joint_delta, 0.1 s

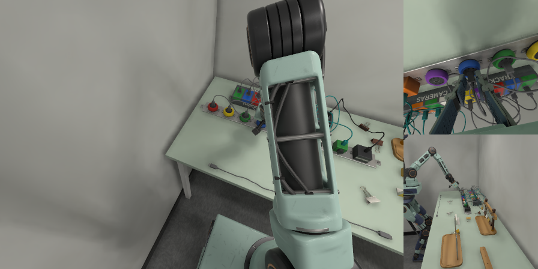R joints -36 48 -27 115 -25 -14 51, 613 103 66, 58 -1 -82, 3 100 1, 23. Torso joints 358. Base. Camera -13 163 724, 53 22 -82, 38 -92 0

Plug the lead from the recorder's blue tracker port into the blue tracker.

R502498503499498502500507 B500500500
